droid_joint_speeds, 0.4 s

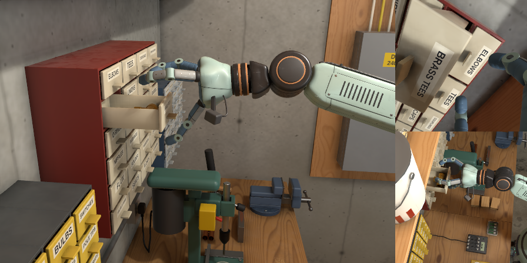R joints 11 -7 77 26 25 -24, 582 -59 1623, 99 -1 -13, 13 0 99, 116, tips 0 -108 127, 40 23 147, -38 22 146. Torso joints 307. Camera 429 626 1782, 9 -94 -33, -99 -10 1

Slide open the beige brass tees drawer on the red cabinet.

[-0.04, 0.32, -0.63, -0.54, 0.84, 0.50, 0.25, 0.000, 0.000, 0.000, -0.012, -0.005, 0.000, 0.011, -0.005, 0.000, 0.000]
